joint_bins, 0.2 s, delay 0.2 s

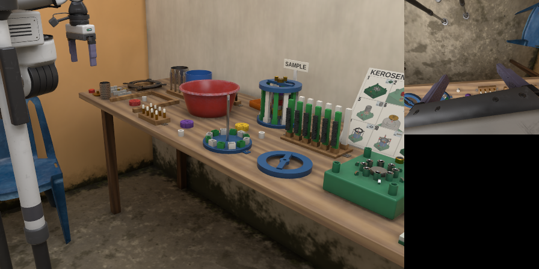R joints -104 108 59 129 56 100 146, 497 165 315, 0 0 -100, 0 100 0, 110. Torso joints 644. Base. Camera -231 -1063 558, 69 63 -35, 68 -74 0

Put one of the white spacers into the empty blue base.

144 133 135 121 130 123 122 162 128 128 128 128
